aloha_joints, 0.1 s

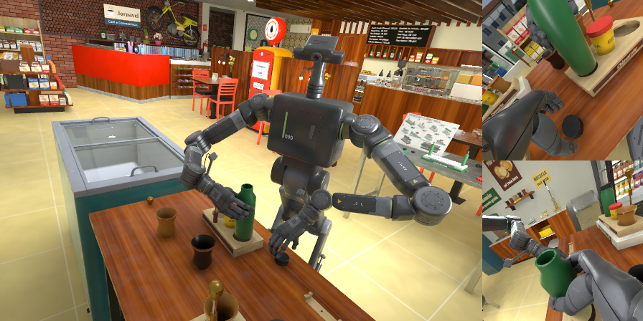R joints 43 39 -57 92 121 -65 -6, 348 -40 180, -73 51 -46, 57 82 0, 58, tips 16 11 125, 21 84 125, 4 86 125, -13 85 122, -28 81 109. L joints 50 54 -91 128 19 -55 56, 323 118 56, 0 0 -100, -82 57 0, 70, tips 15 -4 125, 21 -89 125, 4 -89 125, -13 -90 122, -28 -91 108. Torso joints 373. Base. Camera 1091 396 703, -78 -50 -38, -57 81 10
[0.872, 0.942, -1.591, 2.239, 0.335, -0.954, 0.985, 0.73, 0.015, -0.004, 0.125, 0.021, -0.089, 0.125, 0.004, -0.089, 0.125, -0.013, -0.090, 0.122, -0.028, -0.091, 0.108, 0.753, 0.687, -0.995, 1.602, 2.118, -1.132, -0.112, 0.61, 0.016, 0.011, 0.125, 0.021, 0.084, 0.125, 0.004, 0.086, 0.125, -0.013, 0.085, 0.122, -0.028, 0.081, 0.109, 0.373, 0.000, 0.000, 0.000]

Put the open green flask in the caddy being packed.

[0.872, 0.942, -1.590, 2.239, 0.335, -0.954, 0.985, 0.73, 0.015, -0.005, 0.125, 0.021, -0.089, 0.125, 0.004, -0.089, 0.125, -0.012, -0.090, 0.122, -0.028, -0.091, 0.108, 0.755, 0.689, -0.996, 1.606, 2.114, -1.130, -0.111, 0.45, 0.018, 0.048, 0.116, 0.021, 0.064, 0.122, 0.004, 0.073, 0.123, -0.012, 0.079, 0.121, -0.028, 0.081, 0.109, 0.373, 0.000, 0.000, 0.000]
